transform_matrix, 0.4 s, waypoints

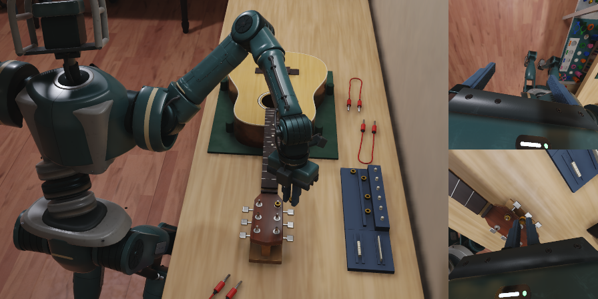R -63 -583 147, 0 -1 -100, -38 -93 1, 13. L 308 281 344, 0 0 -100, 0 -100 0, 110. Base. Camera -1027 -720 1119, 73 23 -65, 28 -96 -2
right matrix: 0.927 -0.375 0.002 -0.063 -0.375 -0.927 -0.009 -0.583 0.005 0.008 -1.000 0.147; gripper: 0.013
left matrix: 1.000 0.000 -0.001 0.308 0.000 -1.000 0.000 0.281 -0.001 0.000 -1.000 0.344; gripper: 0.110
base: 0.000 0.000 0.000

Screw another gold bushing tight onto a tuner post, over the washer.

right matrix: 0.990 -0.140 0.001 -0.093 -0.140 -0.990 -0.003 -0.555 0.001 0.003 -1.000 0.139; gripper: 0.000
left matrix: 1.000 0.001 0.000 0.308 0.001 -1.000 0.000 0.281 0.000 0.000 -1.000 0.344
